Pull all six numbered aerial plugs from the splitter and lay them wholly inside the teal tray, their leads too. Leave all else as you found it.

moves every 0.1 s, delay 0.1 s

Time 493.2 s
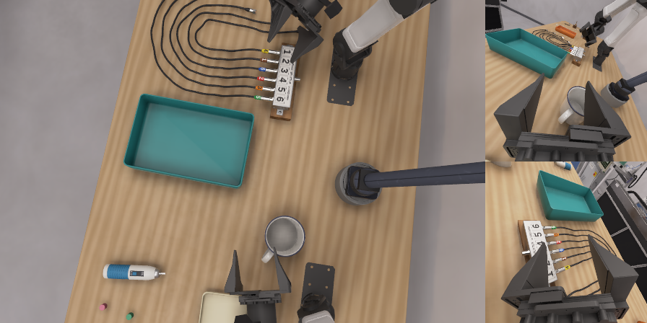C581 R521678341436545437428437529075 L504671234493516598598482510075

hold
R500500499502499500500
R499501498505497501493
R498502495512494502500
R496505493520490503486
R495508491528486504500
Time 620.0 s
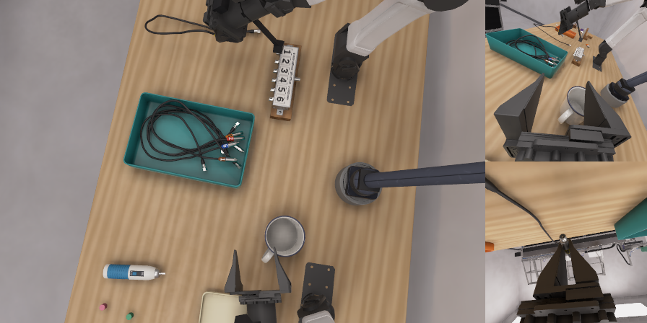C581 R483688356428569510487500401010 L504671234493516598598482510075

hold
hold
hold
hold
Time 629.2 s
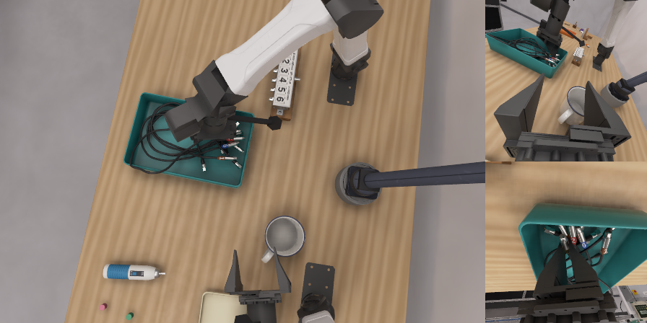C581 R490701297483598492511494401010 L504671234493516598598482510075

R499489501497501504500
R500473500493503508500
R502458498489504512500
R503442495484506515500
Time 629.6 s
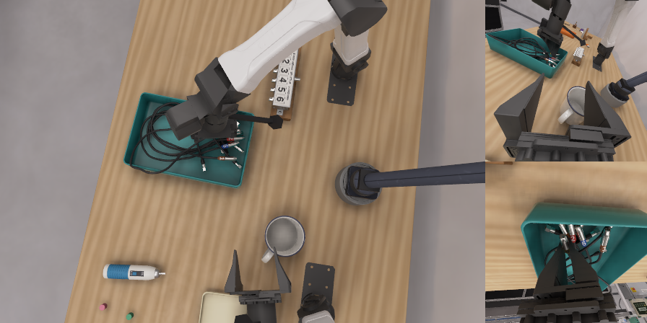C581 R490699297481598491511493401010 L504671234493516598598482510075

R505431493479508517500
R504424492476509518500
R504419490475508519500
R504417490474507519500
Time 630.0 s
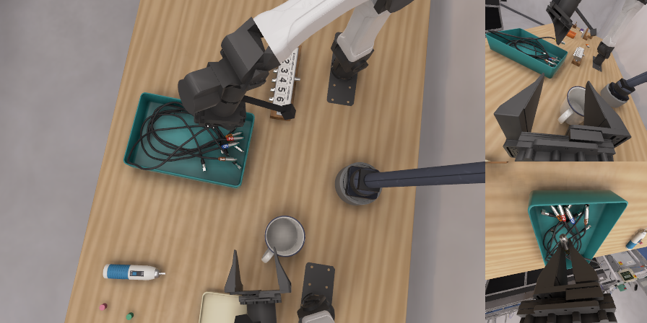C581 R491679297463590476508478403010 L504671234493516598598482510075

R505417490475504518500
R505417491475502517500
R506420490476499516500
R506424491477496515500
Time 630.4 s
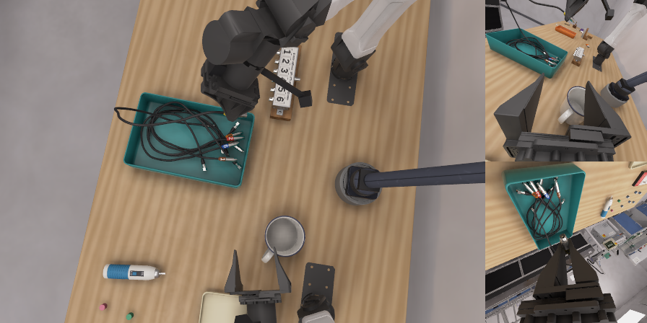C581 R493655295445573460509457410010 L504671234493516598598482510075

R507428491478494515500
R506429490479491515500
R506429489479489515500
R506426489479487516500
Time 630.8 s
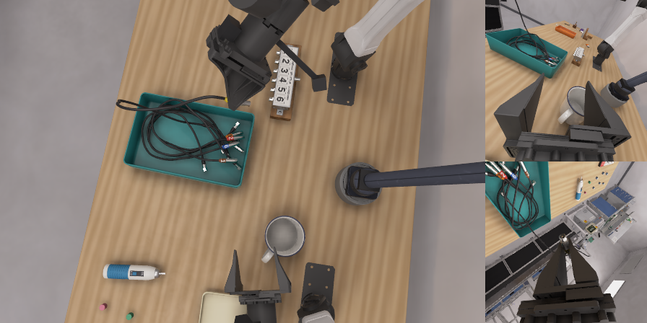C581 R494634295436555446519442420010 L504671234493516598598482510075

R508424489480486516500
R510422490480485517500
R511421490480484517500
R510425491481483516500
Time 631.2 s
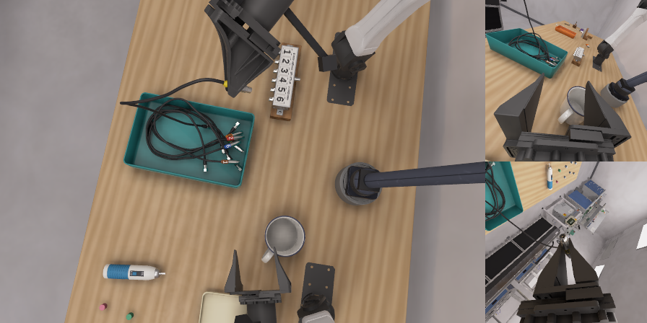C581 R495614293435534432535433434010 L504671234493516598598482510075

R508430492482484515500
R508442493485486513500
R509457494488488510500
R508471495492491507500
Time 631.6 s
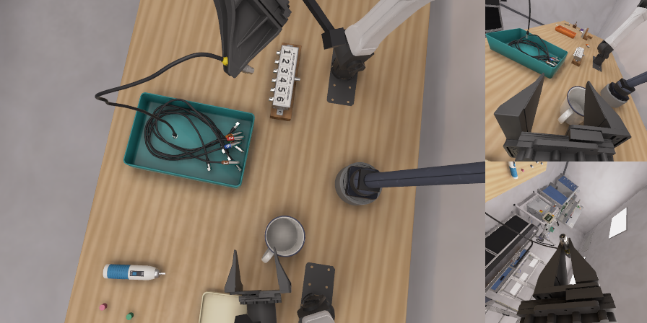C581 R496594292441513421551430450010 L504671234493516598598482510075

R506482496495494505500
hold
hold
hold
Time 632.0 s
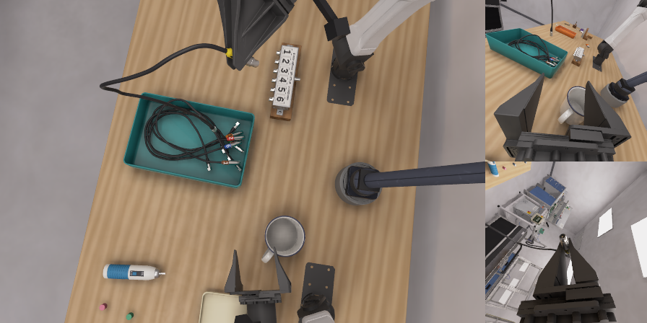C581 R498589292445506416557430458010 L504671234493516598598482510075

hold
hold
hold
hold
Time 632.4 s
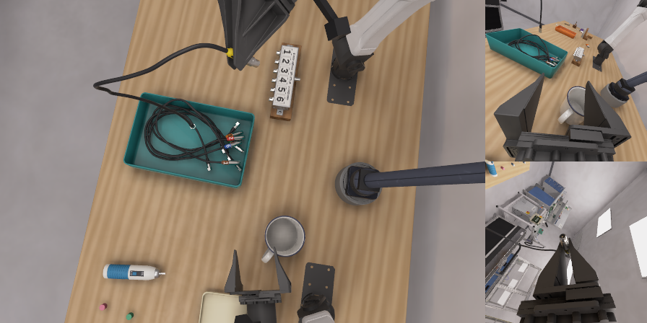C581 R498588291446506416558430458010 L504671234493516598598482510075

hold
hold
hold
hold
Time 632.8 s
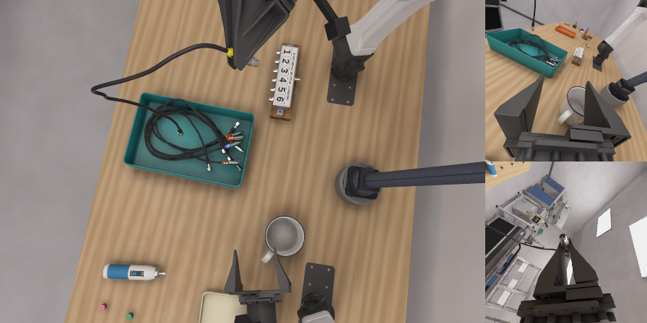C581 R498588291446506416558430458010 L504671234493516598598482510075

hold
hold
hold
hold
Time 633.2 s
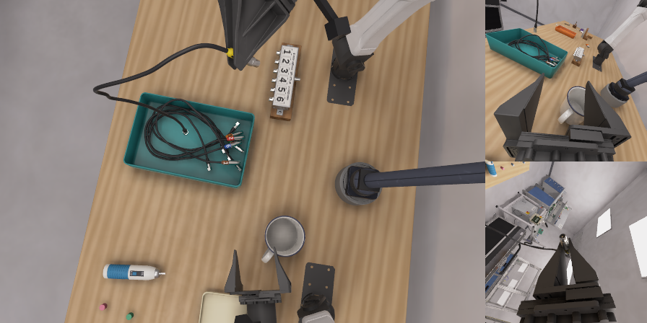C581 R498588291446506416558430458010 L504671234493516598598482510075

hold
hold
hold
hold
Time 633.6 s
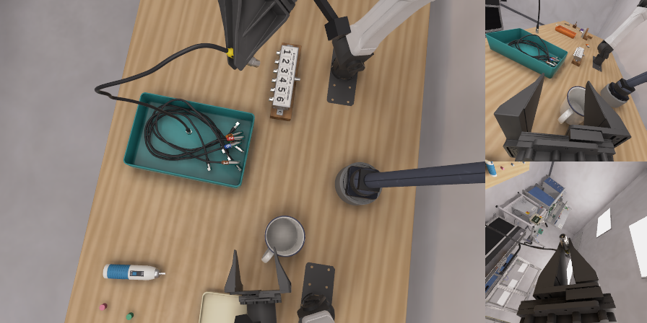C581 R498588291446505416558430458010 L504671234493516598598482510075

hold
hold
hold
hold
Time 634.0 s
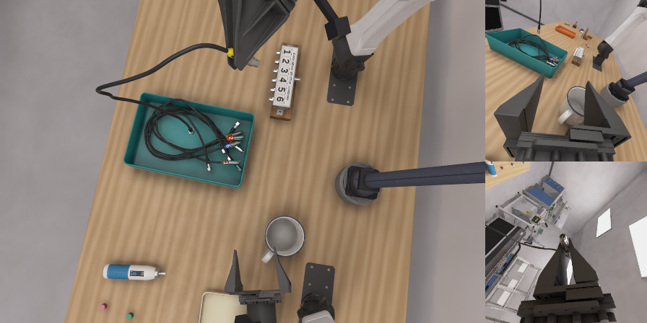C581 R498588291446505416558430458010 L504671234493516598598482510075

hold
hold
hold
hold
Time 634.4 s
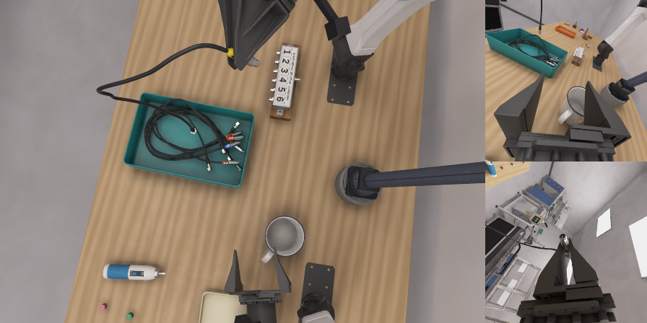C581 R498588291446505416558430458010 L504671234493516598598482510075

hold
hold
hold
hold
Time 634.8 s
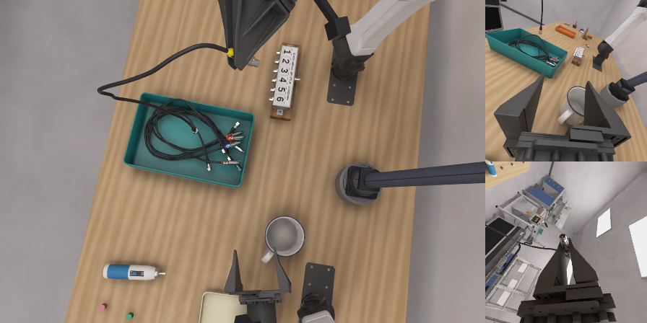C581 R498588291446505416558430458010 L504671234493516598598482510075

hold
hold
hold
hold
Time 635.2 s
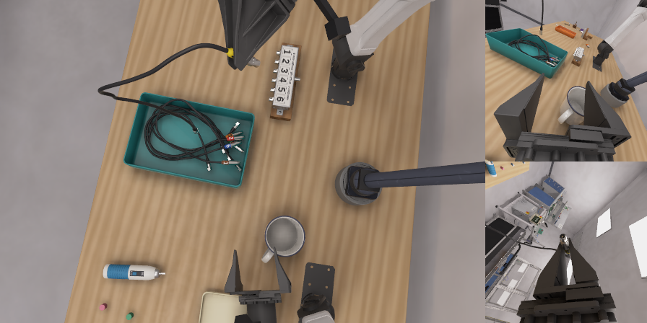C581 R498588291446505416558430458010 L504671234493516598598482510075

hold
hold
hold
hold
hold
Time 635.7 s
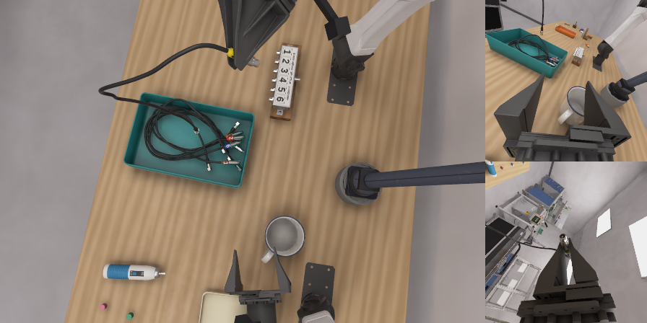C581 R498588291446505416558430458010 L504671234493516598598482510075

hold
hold
hold
hold
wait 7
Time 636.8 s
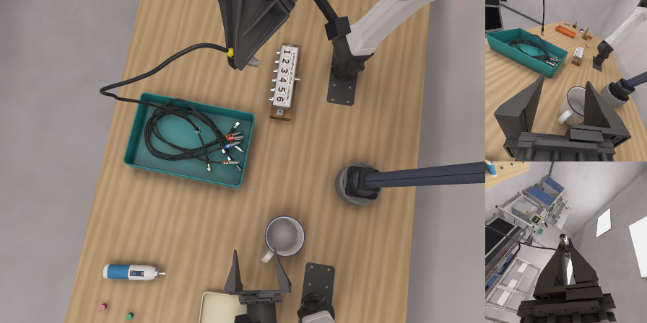C581 R498588291446505416558430458010 L504671234493516598598482510075

hold
hold
hold
hold
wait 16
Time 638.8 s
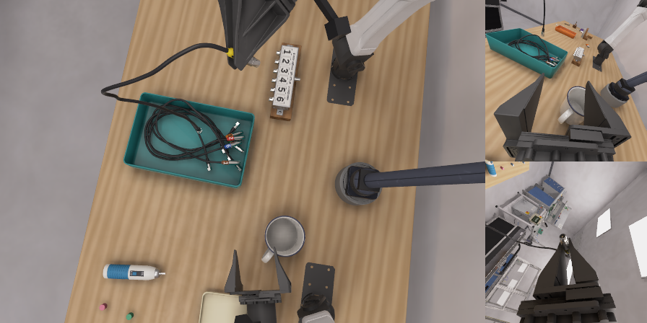C581 R498588291446505416558430458010 L504671234493516598598482510075

hold
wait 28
R506497498497501499500
R515498497495504496500
R528502496492508491500
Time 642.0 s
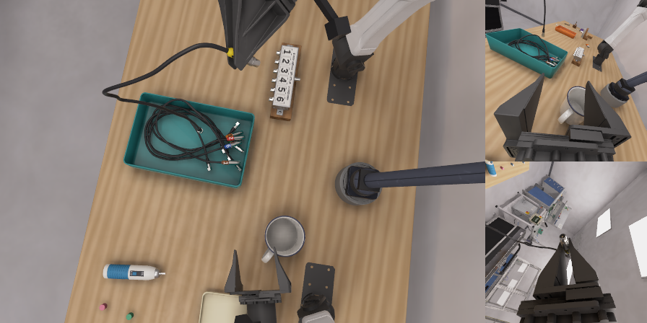C581 R498588291446505416558430459010 L504671234493516598598482510075

R538507495489513486500
R537518496488517481500
R528531497490520477500
R504551499496520476500
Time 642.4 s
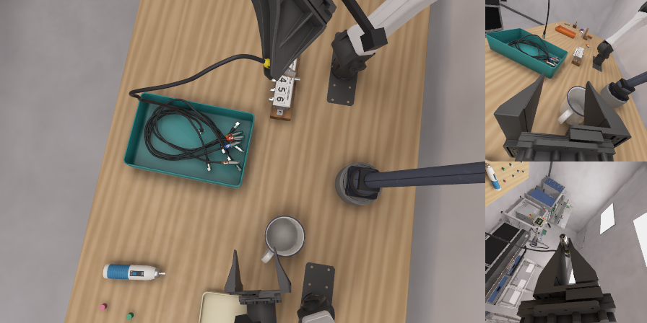C581 R511590289444505418550422462010 L504671234493516598598482510075

R480568502503519477500
R463580504509516479500
R458584504513511482500
R461583502517507483500
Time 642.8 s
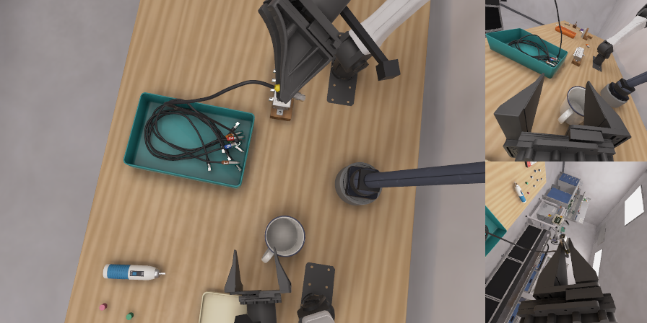C581 R511608287435519427525414456010 L504671234493516598598482510075

R468580499520503484500
R477578497525500485500
R486579497530499483500
R497576499535498482500
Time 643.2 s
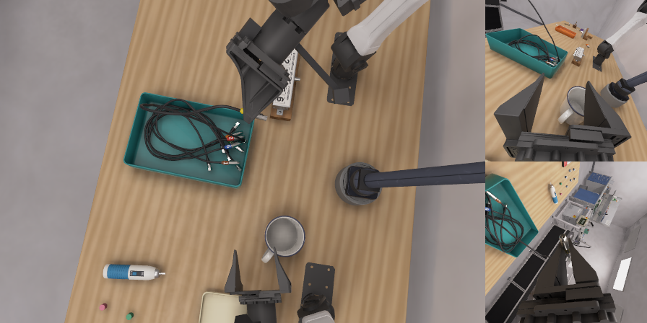C581 R500632286437543435507420441010 L504671234493516598598482510075

R505571502538498481500
R511568507539498481500
R512570514540498479500
R505576523537496478500
